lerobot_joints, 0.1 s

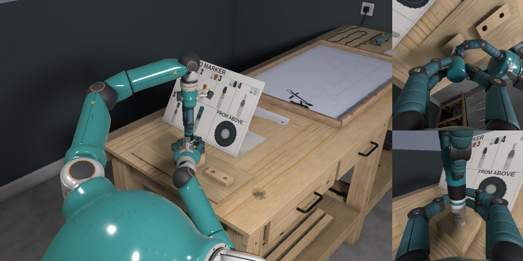R joints 68 -12 -38 80 -30 -42 134, 576 287 110, 82 57 -5, 57 -82 0, 25, tips 0 -22 145, 12 20 146, -12 21 146. L joints 120 69 -76 75 -77 101 -102, 581 290 170, 0 1 -100, -72 -69 -1, 23, tips 0 20 145, 12 -19 147, -12 -20 146. Torso joints 405. Camera -430 -521 914, 68 53 -51, 61 -79 0
{"right_j1.pos": 68.1, "right_j2.pos": -12.3, "right_j3.pos": -38.3, "right_j4.pos": 79.8, "right_j5.pos": -29.9, "right_j6.pos": -42.2, "right_j7.pos": 134.0, "right_grip.pos": 20, "right_thumb_x.pos": 0.0, "right_thumb_y.pos": -21.6, "right_thumb_z.pos": 145.2, "right_index_x.pos": 11.5, "right_index_y.pos": 20.3, "right_index_z.pos": 145.6, "right_middle_x.pos": -11.5, "right_middle_y.pos": 20.8, "right_middle_z.pos": 145.6, "left_j1.pos": 119.8, "left_j2.pos": 69.3, "left_j3.pos": -76.5, "left_j4.pos": 75.3, "left_j5.pos": -77.3, "left_j6.pos": 101.5, "left_j7.pos": -102.4, "left_grip.pos": 18, "left_thumb_x.pos": 0.0, "left_thumb_y.pos": 19.8, "left_thumb_z.pos": 145.3, "left_index_x.pos": 11.5, "left_index_y.pos": -19.3, "left_index_z.pos": 146.5, "left_middle_x.pos": -11.5, "left_middle_y.pos": -20.4, "left_middle_z.pos": 146.4, "t1.pos": 404.7}

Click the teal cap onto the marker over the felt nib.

{"right_j1.pos": 68.1, "right_j2.pos": -12.3, "right_j3.pos": -38.3, "right_j4.pos": 79.8, "right_j5.pos": -29.8, "right_j6.pos": -42.2, "right_j7.pos": 133.9, "right_grip.pos": 8, "right_thumb_x.pos": 0.0, "right_thumb_y.pos": 7.3, "right_thumb_z.pos": 131.3, "right_index_x.pos": 11.5, "right_index_y.pos": -0.6, "right_index_z.pos": 137.4, "right_middle_x.pos": -11.5, "right_middle_y.pos": -1.8, "right_middle_z.pos": 136.0, "left_j1.pos": 120.0, "left_j2.pos": 69.3, "left_j3.pos": -76.4, "left_j4.pos": 75.2, "left_j5.pos": -77.3, "left_j6.pos": 101.7, "left_j7.pos": -102.5, "left_grip.pos": 6, "left_thumb_x.pos": 0.0, "left_thumb_y.pos": 4.4, "left_thumb_z.pos": 139.3, "left_index_x.pos": 11.5, "left_index_y.pos": -7.4, "left_index_z.pos": 142.7, "left_middle_x.pos": -11.5, "left_middle_y.pos": -6.5, "left_middle_z.pos": 141.7, "t1.pos": 404.9}
